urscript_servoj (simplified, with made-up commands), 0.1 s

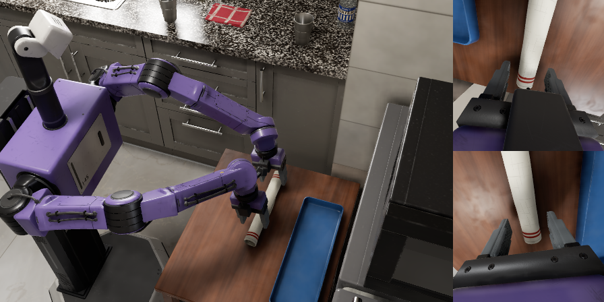R joints 103 -3 62 58 86 81 -53, 604 39 52, 17 -1 -99, 98 -7 17, 62. L joints 129 -19 -14 81 -160 50 56, 617 207 52, 17 -1 -98, -98 7 -18, 62. Torso joints 670. Camera 859 -804 1389, -24 61 -76, 95 31 -5
right: servoj([1.8005, -0.0549, 1.0743, 1.0056, 1.4943, 1.4167, -0.9232])
right: rq_move(88)
left: servoj([2.2576, -0.3264, -0.2461, 1.4217, -2.7903, 0.8813, 0.9843])
left: rq_move(88)
set_torso([0.670])

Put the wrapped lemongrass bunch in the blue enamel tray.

right: servoj([1.7953, -0.0562, 1.0734, 1.0015, 1.4930, 1.4123, -0.9222])
left: servoj([2.2518, -0.3254, -0.2460, 1.4194, -2.7874, 0.8755, 0.9855])
